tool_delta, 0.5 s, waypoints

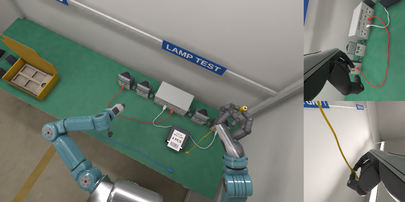R 292 510 182, 48 -50 72, -83 0 56, 1, tips 18 35 106, 19 58 108, 7 45 63. L -143 1099 357, -27 90 33, -77 0 -63, 15, tips 17 -26 106, 17 -68 107, 6 -43 74. Base. Camera 1289, 6 93 35, 100 -6 0

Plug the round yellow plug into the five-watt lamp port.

R500500500500500500499t501503499i501496498m500500500 L500500500500500500501t500500500i500500500m500500500 B500500500
